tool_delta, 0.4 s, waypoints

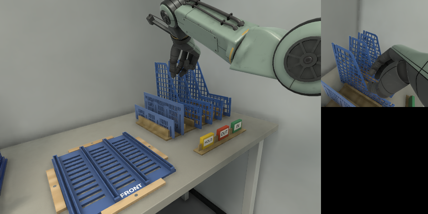R 60 98 714, -25 90 34, 68 -9 72, 17, tips 20 38 148, 30 75 150, 8 74 149, -13 48 79. Camera 325, -1 31 95, 100 5 0

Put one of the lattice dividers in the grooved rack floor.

R493534520493505520504t500498501i500502500m500502501r500500501
